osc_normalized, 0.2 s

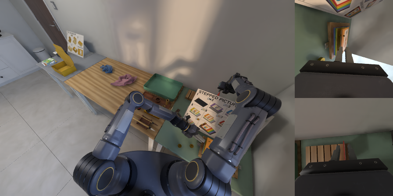R 659 -574 929, 45 -25 -86, -48 -88 0, 24. L 280 -341 836, -47 -80 -37, -17 -33 93, 9. Base. Head 4 50. Camera 51 3 1518, 64 5 -77, 7 -100 0

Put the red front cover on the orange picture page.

[0.002, 0.004, -0.017, 0.000, 0.000, 0.000, 0.56, 0.000, 0.000, 0.000, 0.000, 0.000, 0.000, 0.83, 0.000, 0.000, 0.000, 0.000, 0.000]
